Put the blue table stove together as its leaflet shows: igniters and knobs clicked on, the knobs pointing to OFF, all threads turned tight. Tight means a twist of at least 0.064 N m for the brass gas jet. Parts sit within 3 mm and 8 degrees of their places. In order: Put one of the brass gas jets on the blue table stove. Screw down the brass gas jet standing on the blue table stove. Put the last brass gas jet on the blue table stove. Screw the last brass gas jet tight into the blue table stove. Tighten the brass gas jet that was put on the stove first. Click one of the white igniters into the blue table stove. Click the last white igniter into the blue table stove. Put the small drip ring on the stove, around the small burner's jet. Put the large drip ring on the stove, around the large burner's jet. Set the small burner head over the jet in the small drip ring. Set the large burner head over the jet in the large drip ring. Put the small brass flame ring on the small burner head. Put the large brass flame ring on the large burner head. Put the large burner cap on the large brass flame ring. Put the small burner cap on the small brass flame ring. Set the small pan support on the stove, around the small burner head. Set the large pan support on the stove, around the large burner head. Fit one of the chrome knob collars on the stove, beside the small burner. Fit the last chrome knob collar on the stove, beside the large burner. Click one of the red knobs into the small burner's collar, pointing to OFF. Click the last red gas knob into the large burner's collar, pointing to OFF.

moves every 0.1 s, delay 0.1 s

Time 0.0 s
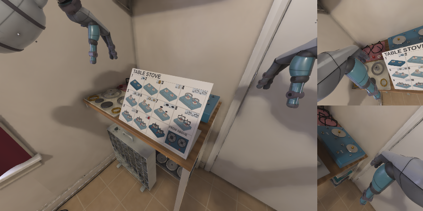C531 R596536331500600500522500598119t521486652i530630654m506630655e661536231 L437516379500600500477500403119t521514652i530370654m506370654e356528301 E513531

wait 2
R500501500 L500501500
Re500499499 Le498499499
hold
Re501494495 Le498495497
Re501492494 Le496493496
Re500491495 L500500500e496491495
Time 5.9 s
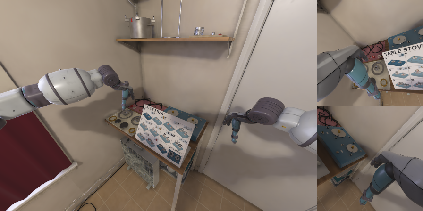C531 R604614365500600500522500598119t521486652i530630654m506630655e663559242 L445593413500600500477500403085t522514652i522371653m509445595e355550310 E513531

hold
Lm500500499
Lt500499500i500505501
L501503505t500496501i500511502
L501508513t500493501i500513501
L502515522500499500500t500491501i500512501
L503520528t500490500i500511500
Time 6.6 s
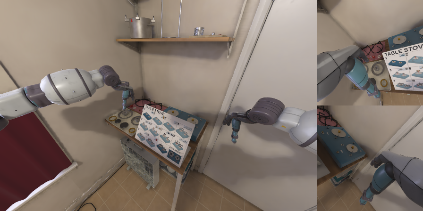C531 R604613365500600500522500598119t521486652i530630654m506630655e663559242 L445595416500600500477500403073t522508653i522384654m509445593e357552312 E513531

L503523532501498500500t500490500i500507500
L503523533501498500500t500490500i500506500e518506517
L503523534501498500500e520505518
L503523534501498500500t500495500
L503526534501498501500t500499500i500502500
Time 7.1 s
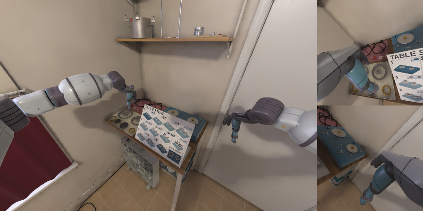C531 R604613365500600500522500598119t521486652i530630654m506630655e663559242 L447606431500600499480500402054t522494653i522394654m509445593e364555320 E513531

L504525535501498500500t500493500i500507500m500500498
L504524536502498500500t500498500i500499500m500501500
L503524535502498500500t500498500m500500501
L503523533501498500500m500500501e527508517
L503522532501498500500e528507517
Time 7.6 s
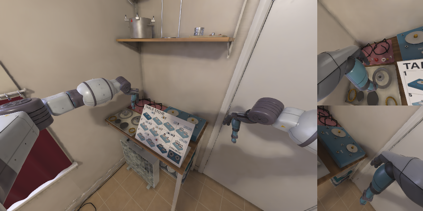C531 R604614365500600500522500598119t521486652i530630654m506630655e663559242 L448619449500600500483500401049t522490653i522395655m509446593e377561329 E513531

L503519529
L502518523502499501500
L501510515
L500503506501499500500
hold
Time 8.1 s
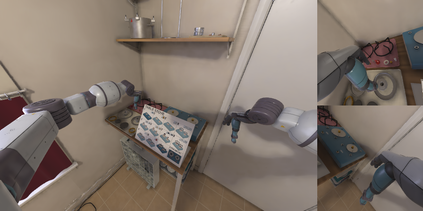C531 R604614365500600500522500598119t521486652i530630654m506630655e663559242 L449628462500600500485500401049t522490653i522394654m509446593e389564336 E513531

hold
hold
L500500500
L498500500 B500500499
L495500498 B501501497
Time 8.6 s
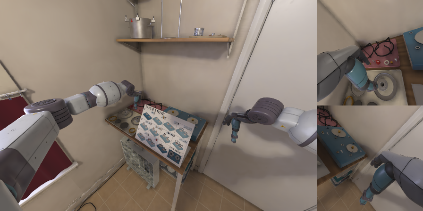C531 R604614365500600500522500598119t521486652i530630654m506630655e663559242 L449628462500600500486500401049t522490653i522394654m509446593e389564336 E513531

L492499496500499500500 B502501496
L490499495 B503501494
L487500495500498500500 B503501492
L485501493500498500500 B504502490
L483500491500498500500 B504503489
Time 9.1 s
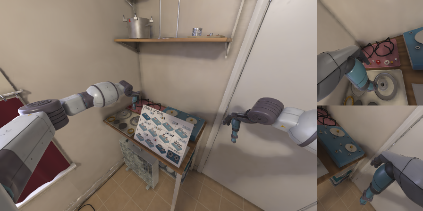C531 R604614365500600500522500598119t521486652i530630654m506630655e664559243 L445628460500600501487501401049t522490653i522394654m509446593e385564334 E513531

L479500490500497500500 B505503488
L477500489500497500500 B505503486
L475500487500497500500e479495486 B506503485
L474500485500497500500 B507503483
L472500484500496500500 B508503482
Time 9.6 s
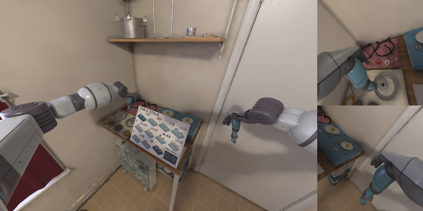C531 R604614365500600500522500598119t521486652i530630654m506630655e664559243 L435628455500600501492501400049t522490653i522394654m509446593e376564328 E513531

L470501483499496500500 B508504480
R500501500 L469500482499496500500 B508504479
L467499480500496500500 B508505478
L466500478500495500500 B509505478
L465500476500495500500 B509505477
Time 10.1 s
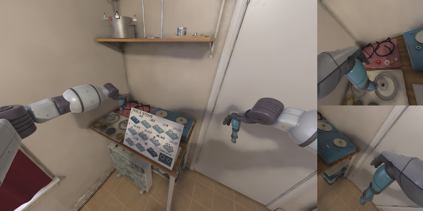C531 R604614365500600500522500598119t521486652i530630654m506630655e663559242 L418628444500600501500501400049t522490653i522394654m509446593e362562317 E513531

L465500476499495500500e475492474 B510505476
L465501474499495500500 B510505475
L465499474499495500500 B510505475
L463501471499495500500 B510505474
L463500471500495500500 B510505474
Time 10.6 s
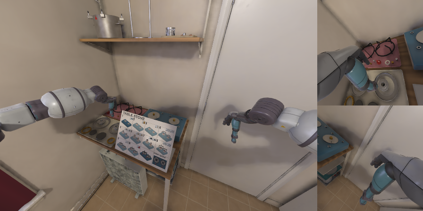C531 R604614365500600500522500598119t521486652i530630654m506630655e663559241 L400628431499600501509501400049t522490653i522394654m509446593e349559303 E513531

L464500470500495500500 B511505473
L465500469499495500500 B511505474
L466500469499495499500 B511505474
L466500469500495499500 B510505474
L467500467500495500500 B510505474
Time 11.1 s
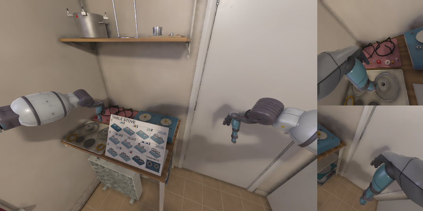C531 R604614365500600500522500598119t521486652i530630654m506630655e663559241 L382628416500600501518501402049t522490653i522394654m509446593e338555286 E513531

L467499467499494500500 B510506474
L468500467499495500500 B510505475
L470501468499495500500 B510505475
L472501469500495500500 B510505476
L474499470500495500500 B509505477
